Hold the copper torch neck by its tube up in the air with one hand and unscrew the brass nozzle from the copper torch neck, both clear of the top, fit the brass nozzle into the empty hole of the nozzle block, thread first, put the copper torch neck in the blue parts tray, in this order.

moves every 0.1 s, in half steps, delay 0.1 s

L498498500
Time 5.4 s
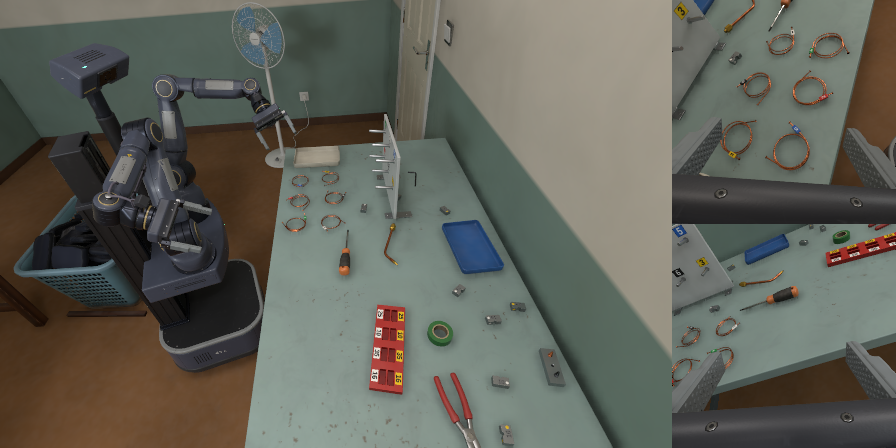C543 R405660422589544508496526404110e345624495 L440666550546562437411535470110e335621583

R498496498 L498496500
R498490498e500490500 L500490498e500490500
R498480498e500480500 L500480498e500480500
R500472498e500468500 L498470498e500470500
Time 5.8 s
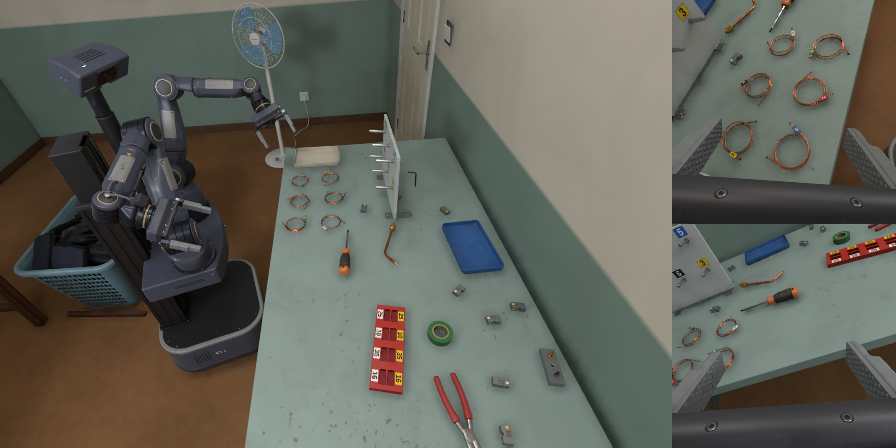C543 R405658422589544508496526404110e345622495 L440664550546562437411535470110e335619583

R500462498e500462500 L498462500e500462500
R498452500e500458500 L498452500e500456500
R498446500e498458502 L500446498e500456500
R498448500e500458502 L498448498e500456500
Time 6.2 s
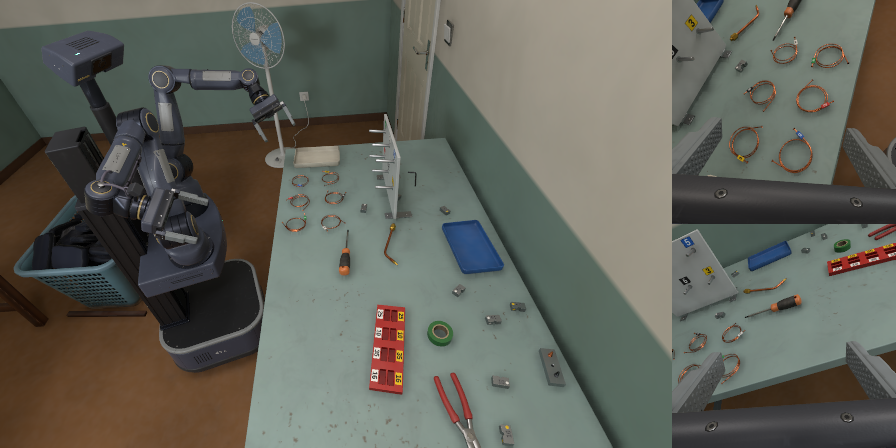C543 R405648422589544508495526404110e345614495 L440654550546562437411535470110e335611583

R498456500e500458500 L498454498e500458500
R500458498e500458500 L498458500e500458500
R500456498e500458498 L500456500e500458500
R498458498e500458500 L500458498e500458500
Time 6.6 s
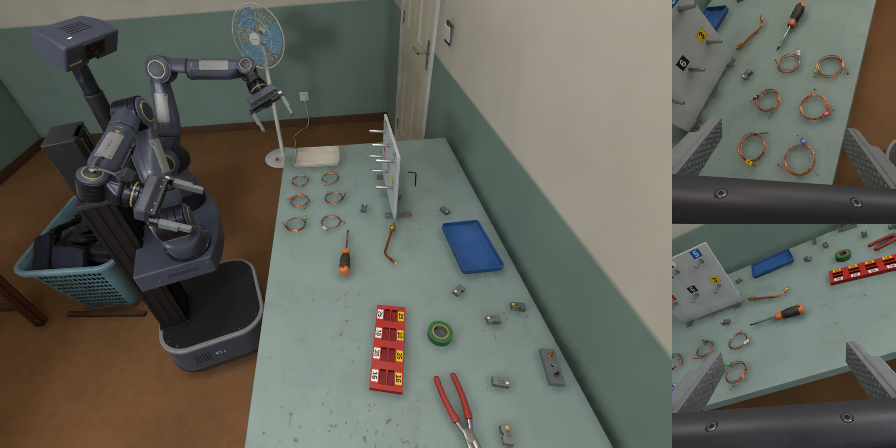C543 R405639422589544508495526404110e345605495 L440645550546562437411535470110e335602583

R498458500e500458500 L498458498e500458500
R498460500e500458500 L498458500e500458500
R498456500e500458500 L498454500e500456500
R498458498e500456500 L500456498e500456500
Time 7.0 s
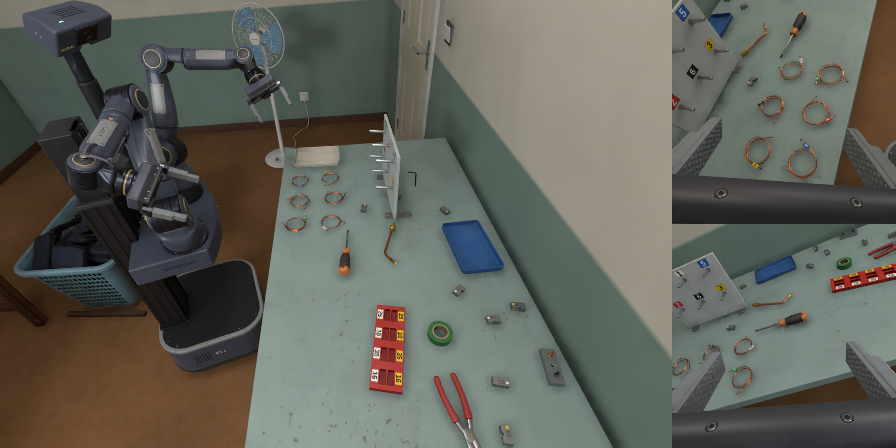C543 R405630423589544508496526404110e345596495 L440636550546562437411535470110e335593583

R500454498e500456500 L500454498e500456500
R500458498e500458500 L498458500e500458500
R498456500e500458500 L498456500e500458500
R498460500e500458500 L498460498e500458500
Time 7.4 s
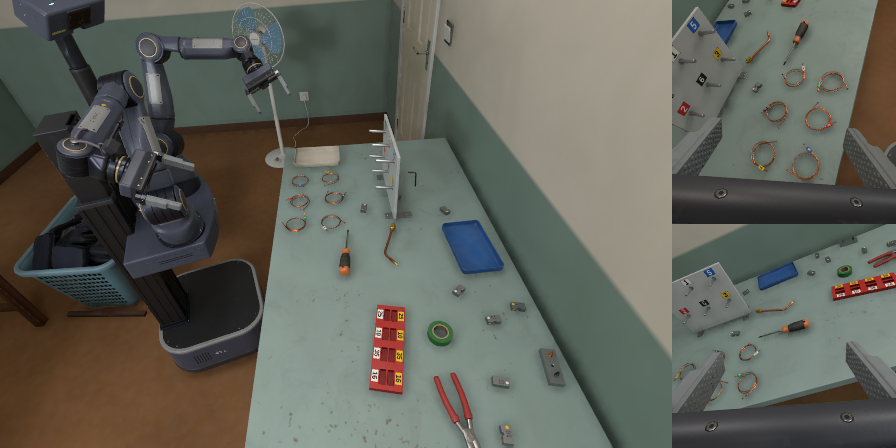C543 R405621422589544508496526404110e345587495 L440627550546562437411535470110e335584583

R498458498e500456500 L498458498e500458500
R500458498e500456500 L498456498e500456500
R498454498e500456500 L498452500e500456500
R498458500e500458500 L500456500e500458500
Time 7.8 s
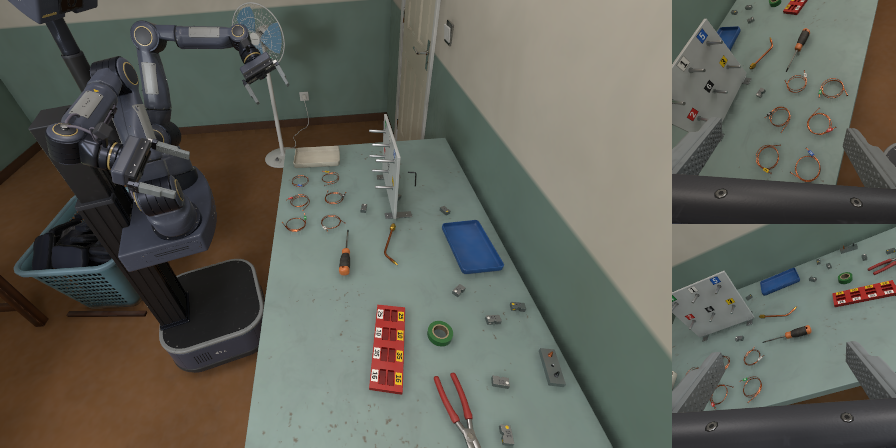C543 R405612422589544508496526404110e345578495 L440618550546562437411535470110e335575583

R498458500e500458500 L500458500e500458500
R500456498e500458500 L500458498e500458500
R498456498e500458500 L498458498e500458500
R498460498e500458500 L498458498e500458500
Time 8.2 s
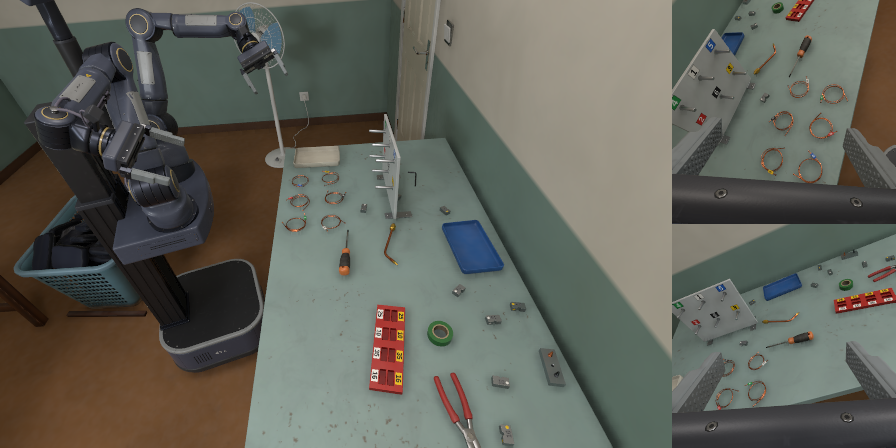C543 R405603422589544508496526404110e345570495 L440609550546562437411535470110e335566583

R498462500e500456500 L498462498e500456500
R498470498e500456498 L498470498e500458500
R498480498e500470498 L498480500e500470500
Re500488500 L498490500
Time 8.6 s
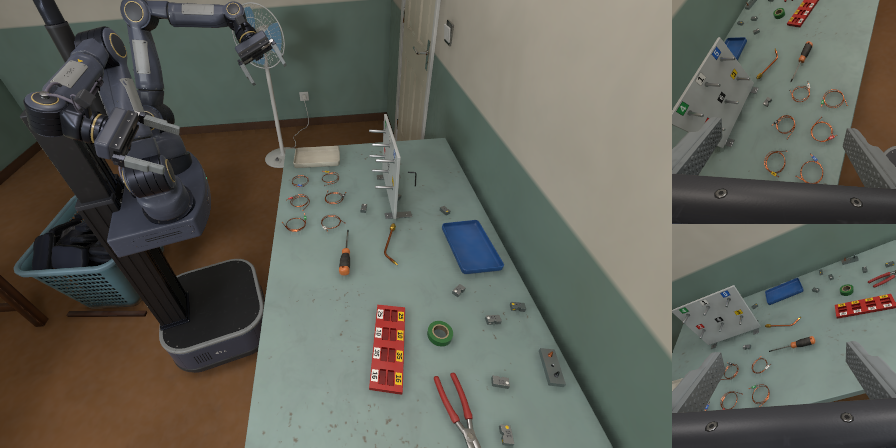C543 R405597422589544508496526404110e345561495 L440603550546562437411535470110e335558583

R500496500
hold
hold
R498498498
hold
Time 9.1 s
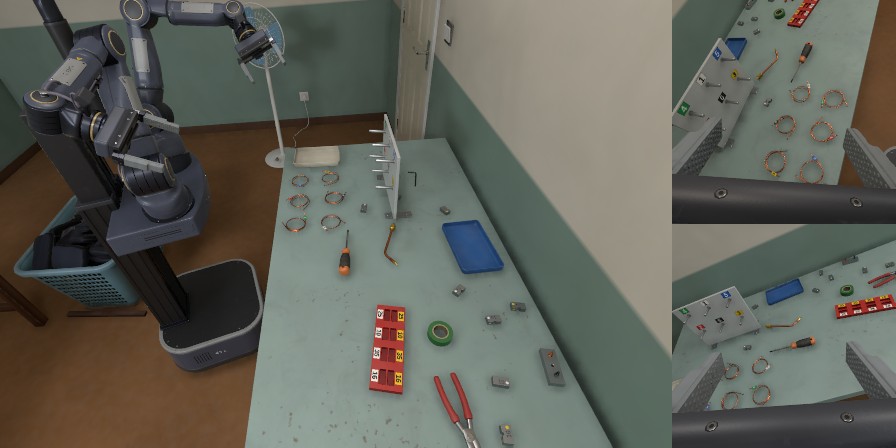C543 R405597422589544508496526404110e345561495 L440603550546562437411535470110e335558583

B501498500
B502493498
B505486497
B507479496
B509472495
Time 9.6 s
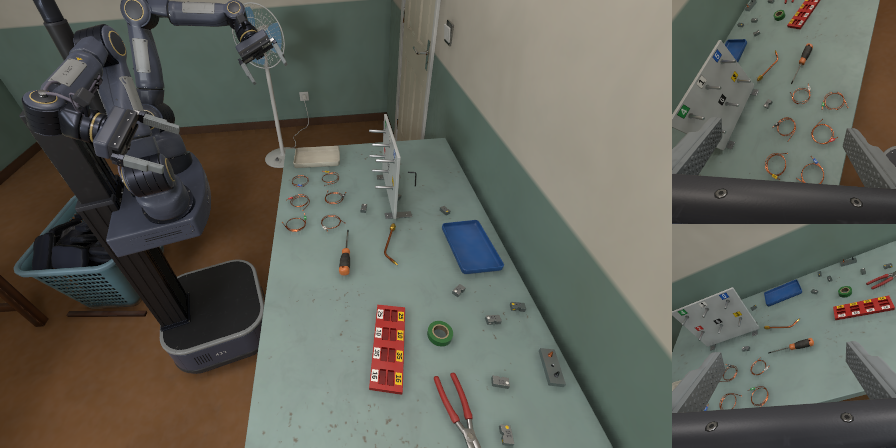C543 R406596419590544507495526404110e349561491 L442603547546562437411535470110e339558578

B510466493
B512461492
B515455490
B516450489
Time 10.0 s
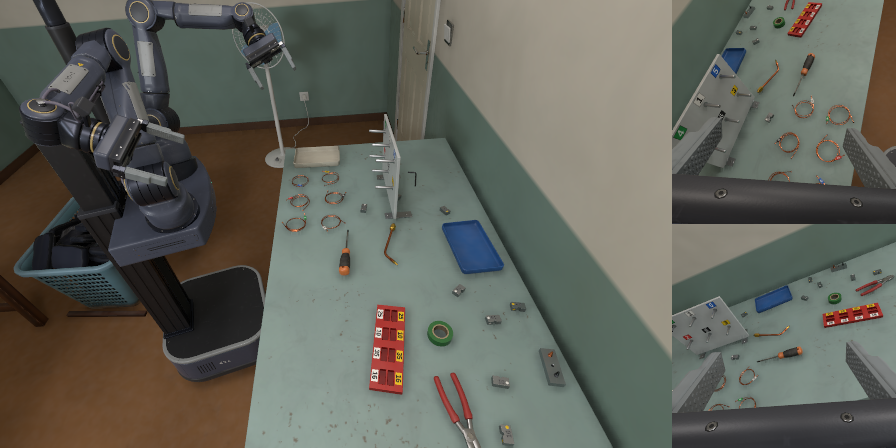C543 R414597405590544505493526404110e358561477 L453603532545562436411535472110e351558565

B518445489
B518442488
B520438487
B520435487
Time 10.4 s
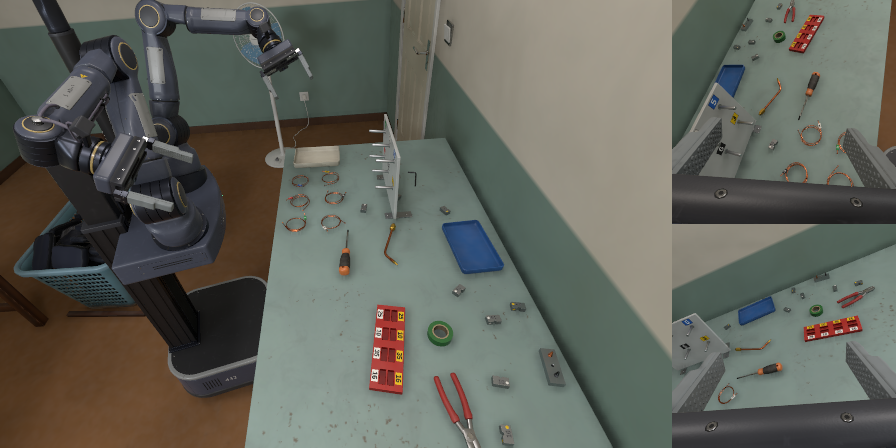C543 R425597382590544502490526404110e373561455 L469603508542562434410535475110e368558544

B521432486
B522428485
B523429485
B523428486
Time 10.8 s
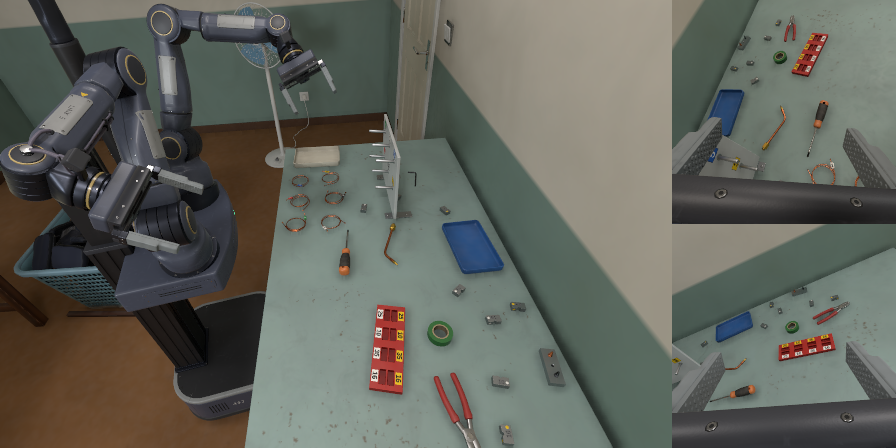C543 R438597354590544499486526405110e389561429 L486603477539562433409535479110e388558517

B523427485
B522428485
B523428485
B522430486
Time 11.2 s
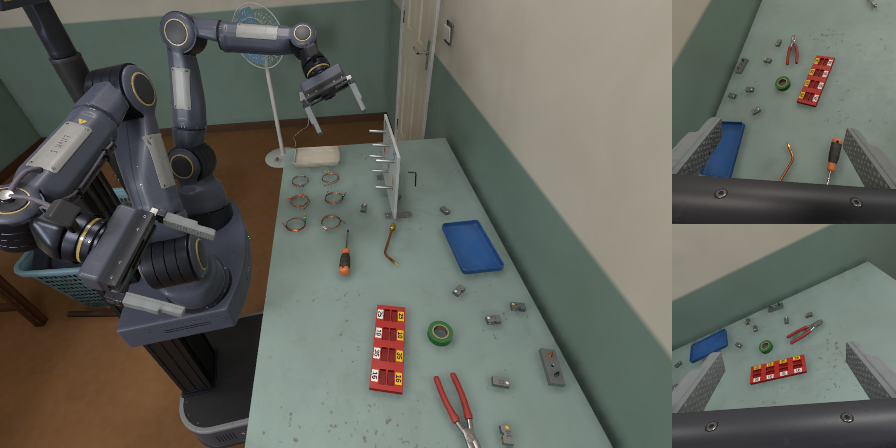C543 R451597324590544495482526405110e404561401 L504603445537562431408535483110e407558489

B522431486
B520436487
B519440487
B518443488
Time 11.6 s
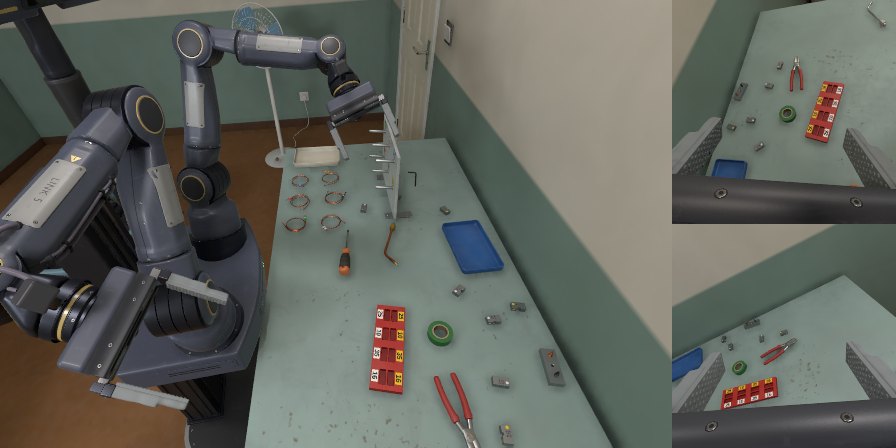C543 R461597296589544491478526406110e417561375 L519603415534563430407535487110e424558463

B517447489
B515453491
B513458491
B511463492
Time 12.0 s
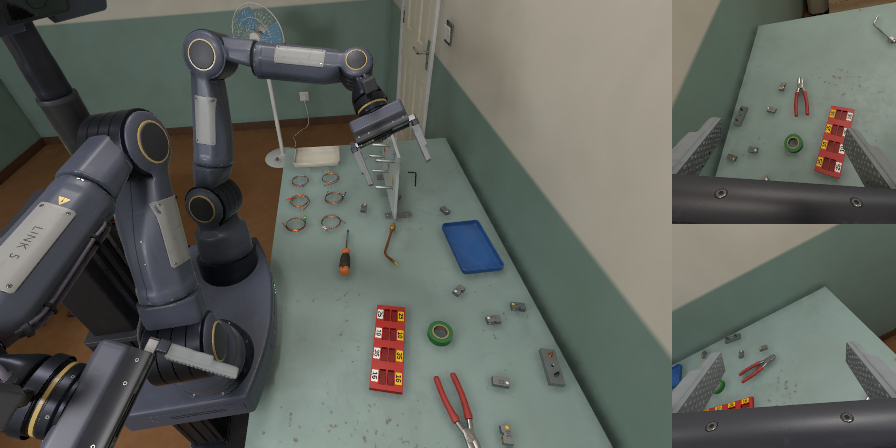C543 R468597274589544489475526407110e426561356 L530603391532563429407535489110e435558444

B510469494
B508476495
B506483496
B504488498
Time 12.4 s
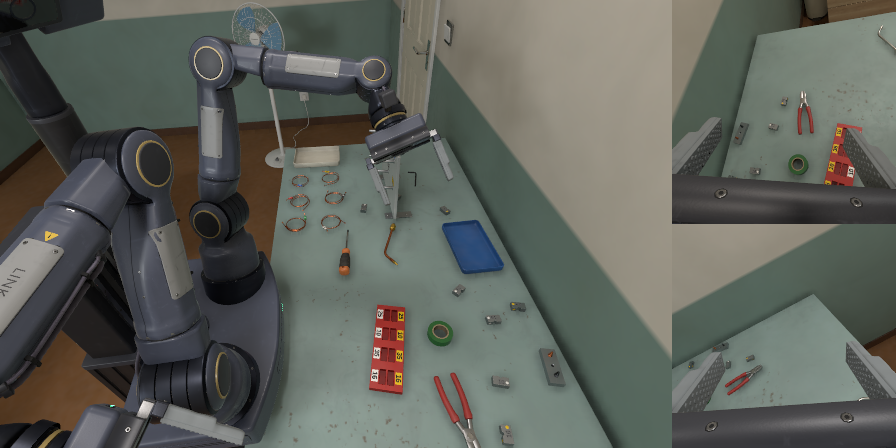C543 R471597261589544487473526407110e430561345 L535603377530563428407535491110e441558433

hold
hold
hold
hold
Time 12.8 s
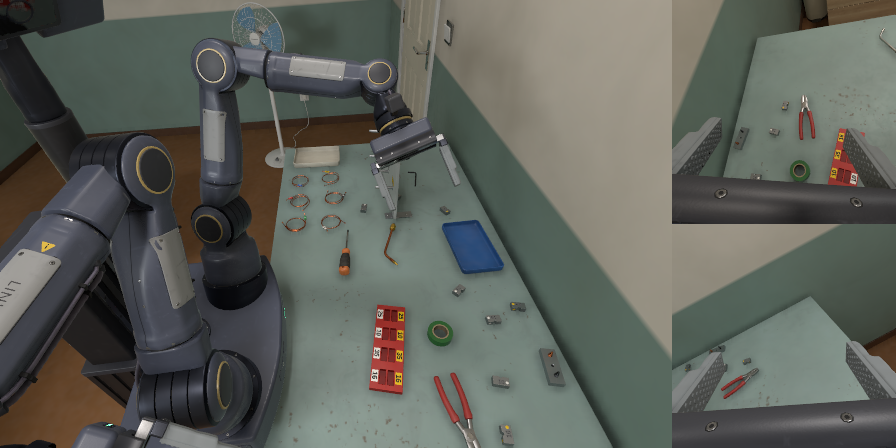C543 R472597259589544487473526407110e431561344 L536603375530562428407535491110e442558432

hold
hold
R522492496499496492460 L497504505505506495460
R548484494497492484460 L498510511510510490500
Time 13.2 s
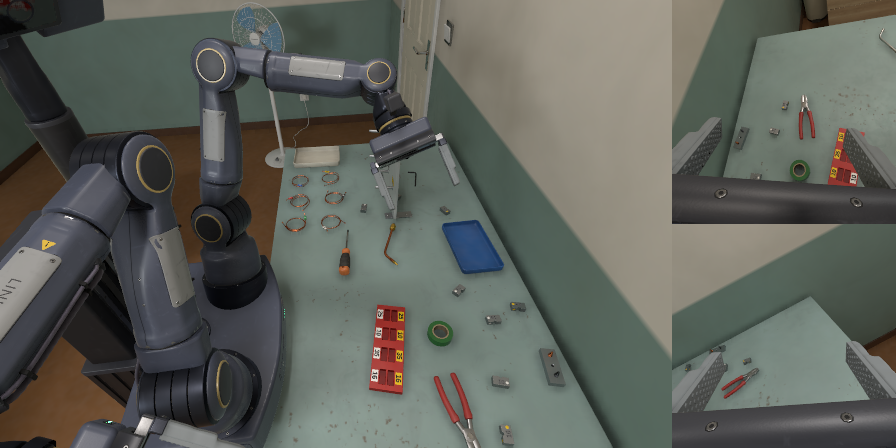C543 R472597259589544487473526407110e430561343 L536603375530562428407535491110e442558432

R578478491494488477460e482490475 L496516515518516485500
R593472488491486473500e481486463 L497520517522520484500
R604470489493484469500e479482447 L497522519525524482500
R606468490492484467460e479480435 L497522521525524480500
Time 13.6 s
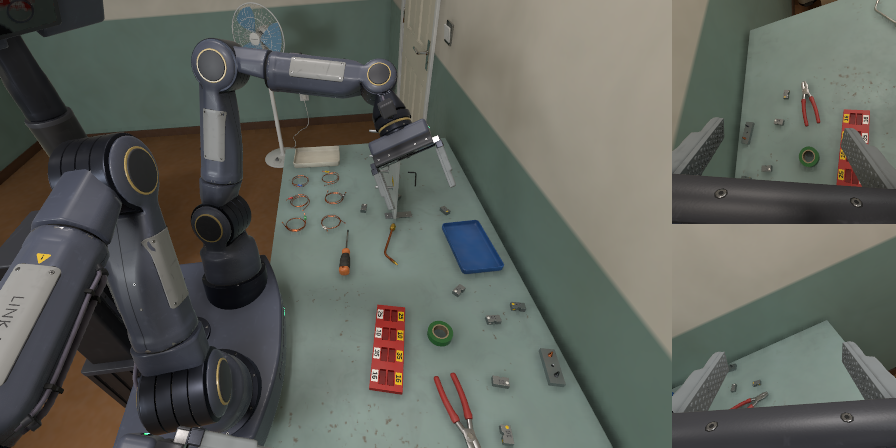C543 R489592257596528494487525404089e426558335 L536607379528569433411545508092e442558432

R607470494494486466460e483480426 L495522521525524480500
R607472498497488468460e491482420 L496522523525524482500
R607478508503490471471e497486421 L496522523525524482500
R609484518507490472500e503488420 L496522523525524482500
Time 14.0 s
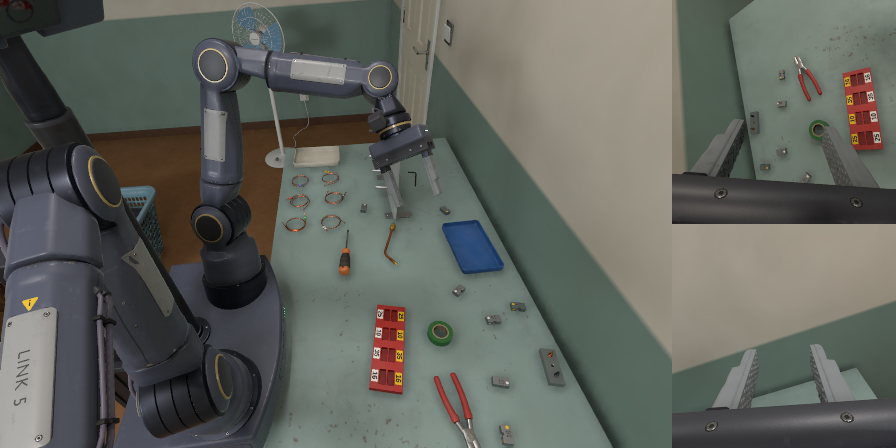C543 R512586257600506503502524403031e424554319 L535611384528576441422553532070e442558432

R602490529512492476500e508492426 L496520523523524482500
R600496538517494481500 L498520523523524482500
R594502551520496486500 L498522523525526482500
R587508560523494490500 L496522523526526483500
